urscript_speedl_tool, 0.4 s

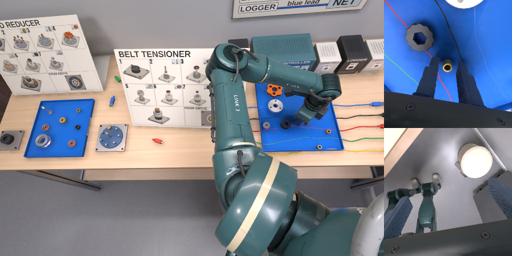R 730 534 21, 0 100 0, 85 0 -53, 110. L 321 765 341, 0 100 0, 66 0 75, 26. Base. Camera 790, -9 92 39, 100 10 0

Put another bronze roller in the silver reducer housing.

speedl(in_tool([0.000, 0.000, 0.000, 0.00, 0.00, 0.00]), a=5) # right
rq_move(0) # right
speedl(in_tool([-0.002, 0.000, 0.009, 0.00, 0.00, 0.00]), a=5) # left
rq_move(232) # left
set_base([0.000, 0.000, 0.000])
